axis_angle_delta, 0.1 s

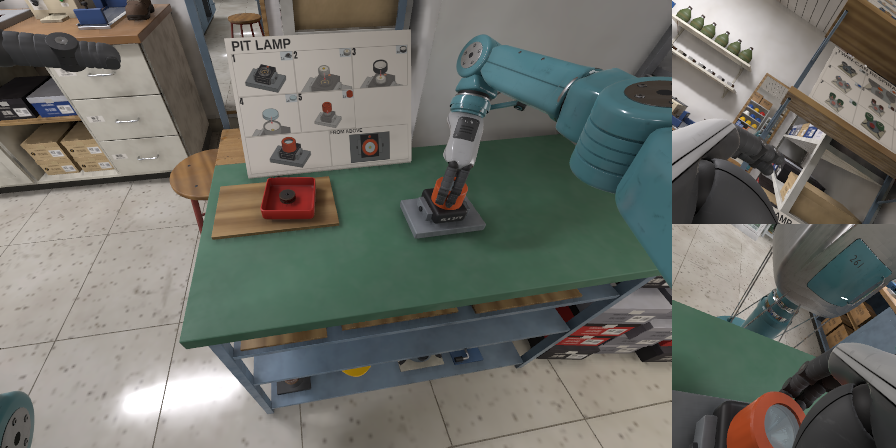R 562 -352 81, 0 0 -100, -77 64 0, 55, tips 15 11 125, 21 81 126, 4 80 126. L 513 103 402, 44 -90 -7, -86 -40 -31, 96, tips 15 12 123, 21 -106 124, 4 -106 125. Base. Camera 201 -21 454, 65 -18 -73, -27 -96 0

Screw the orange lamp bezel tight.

right position: 0.0 -0.1 0.0; rotation: -0.12 0.06 -0.99 1.8; gripper: 3.8; thumb: 0.2 2.9 -0.5; index: -0.1 -1.6 -0.3; middle: 0.0 -0.6 -0.3
left position: 0.0 0.0 0.0
base: 0.0 0.0 0.0
